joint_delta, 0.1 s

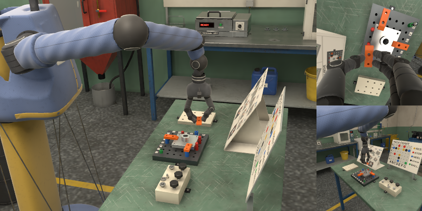R joints 107 24 -115 97 -71 13 -19, 792 -88 147, -1 -2 -100, -100 -1 1, 19, tips 0 -22 176, 15 19 177, -15 19 178. Torso joints 749. Base. Camera 871 -1678 945, -15 90 -42, 99 14 -6

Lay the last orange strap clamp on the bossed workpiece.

R476495500513517483614485t500511496i500492497m500492497 B500500500
